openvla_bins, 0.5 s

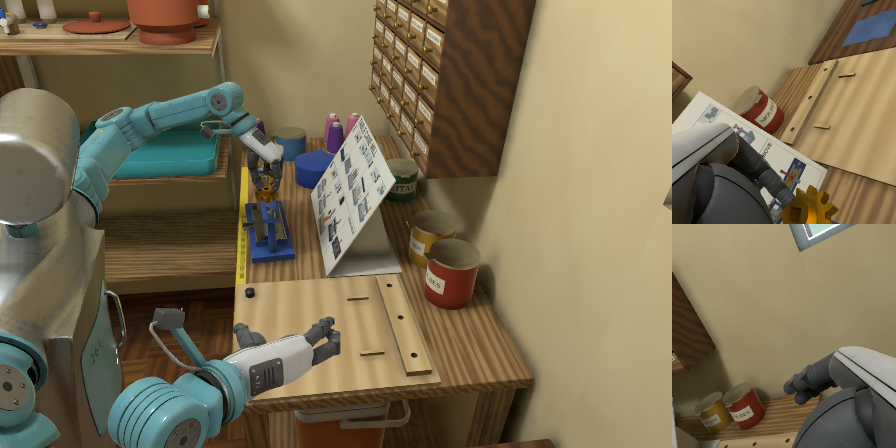R -67 137 655, -4 -15 99, 100 -2 4, 96, tips 15 -12 123, 21 106 124, 4 106 125. L -163 -88 1186, -3 85 53, -93 -21 29, 11, tips 15 -28 124, 15 -63 126, 7 -45 63. Base. Camera 1616, 3 -84 -54

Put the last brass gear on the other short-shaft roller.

128 128 128 128 128 128 255 128 128 128 128 128 128 128 128 128 121 118 180 129 118 122 0 128 128 128 128 128 128 128 128 128 128 128 128
